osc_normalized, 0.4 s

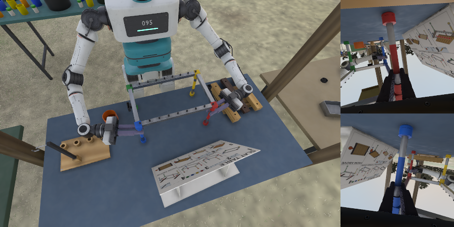R 540 -128 147, 22 98 0, -98 22 1, 15. L 522 236 146, 31 -95 0, 95 31 0, 15. Base. Camera 880 -90 854, -48 15 -86, 25 97 3

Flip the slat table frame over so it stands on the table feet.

[0.001, -0.004, -0.003, 0.002, 0.003, 0.002, 0.28, 0.000, 0.000, 0.000, 0.000, 0.000, 0.000, 0.28, 0.000, 0.000, 0.000]
